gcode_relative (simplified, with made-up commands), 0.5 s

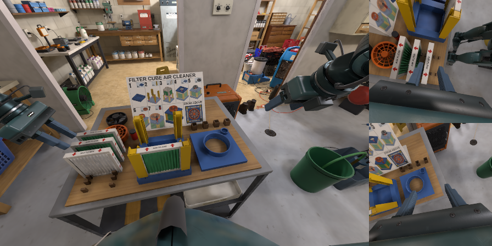R 421 -319 328, 55 -1 -84, -1 -100 1, 70. L 410 343 238, 5 -47 -88, -99 -11 0, 37. Base. Head -4 41. Camera 113 -6 549, 75 -5 -66, -7 -100 0

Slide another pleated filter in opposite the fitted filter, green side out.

T2 G91 G1 X3.7 Y-5.8 Z-19.5 A0.0 B0.1 C-0.2 S36.5
